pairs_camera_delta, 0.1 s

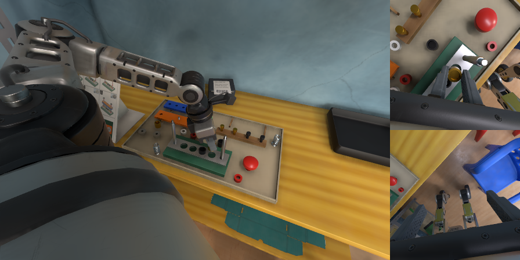R 337 89 169, 0 71 70, 60 56 -57, 110. L 54 40 559, 30 66 69, 7 70 -71, 24. Base. Head 53 45. Camera 514, 0 -71 -70

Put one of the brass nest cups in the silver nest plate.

R: position x=+0 y=+0 z=+0 | L: position x=+3 y=+15 z=+9 rotation rx=-0.5 ry=-2.2 rz=-2.1 grip=-9 | base forward=+0 left=+0 turn_left=+0.0
